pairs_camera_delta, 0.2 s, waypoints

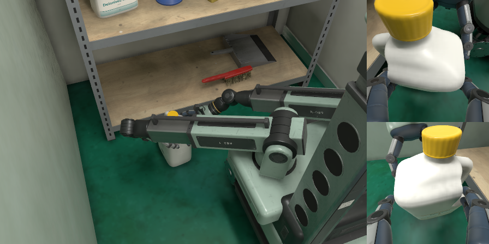R 9 31 1559, -76 54 37, -25 -76 60, 126, tips 0 -75 146, 12 74 147, -12 74 147. L -65 62 1543, 57 16 80, 55 66 -52, 105, tips 0 62 146, 12 -61 149, -12 -60 147. Camera 1424, -1 -62 -78

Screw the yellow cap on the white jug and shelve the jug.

R: position x=-8 y=+6 z=+1 rotation rx=+0.0 ry=-0.1 rz=+0.0 thumb thumb_x=+0 thumb_y=+0 thumb_z=+0 index index_x=+0 index_y=+0 index_z=+0 middle middle_x=+0 middle_y=+0 middle_z=+0 | L: position x=-1 y=-3 z=+1 rotation rx=+0.0 ry=-0.2 rz=-0.8 grip=-15 thumb thumb_x=+0 thumb_y=-37 thumb_z=+0 index index_x=+0 index_y=+7 index_z=+1 middle middle_x=+0 middle_y=+25 middle_z=+1
